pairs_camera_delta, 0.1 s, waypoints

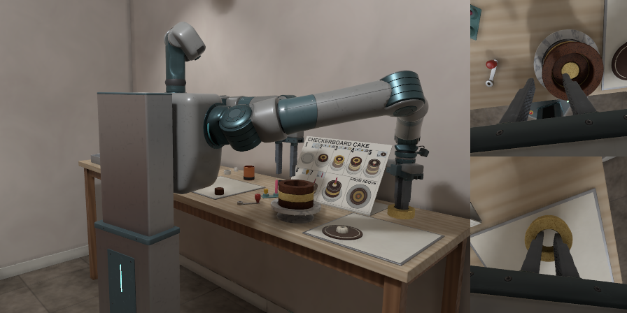R 572 182 1344, -1 99 17, 26 16 -95, 20. L 194 60 1501, 0 99 16, 70 12 -71, 54. Base. Camera 475, 1 -99 -17

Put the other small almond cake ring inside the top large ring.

R: position x=-72 y=-44 z=+23 rotation rx=-0.5 ry=-0.3 rz=+0.0 grip=+1 | L: position x=-68 y=-5 z=+70 rotation rx=+0.4 ry=+0.3 rz=+0.8 | base forward=+0 left=+0 turn_left=+0.0
